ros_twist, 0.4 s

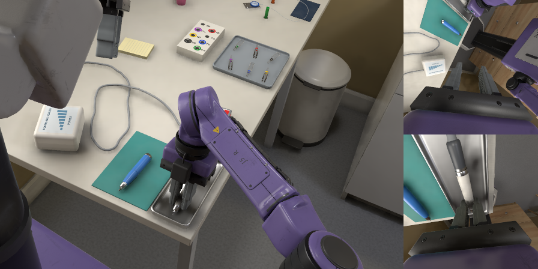R 465 68 21, -22 -2 -98, 9 -100 0, 16. L 499 265 272, -52 -23 -82, -72 -39 57, 40. Camera -42 -197 801, 63 30 -72, 51 -85 10

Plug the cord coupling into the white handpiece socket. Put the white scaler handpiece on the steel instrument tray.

right_twist: {linear: {x: 0.000, y: 0.001, z: -0.001}, angular: {x: 0.00, y: 0.00, z: 0.00}}
right_gripper: {position: 0.031}
left_twist: {linear: {x: 0.000, y: 0.000, z: 0.000}, angular: {x: 0.00, y: 0.00, z: 0.00}}
left_gripper: {position: 0.040}
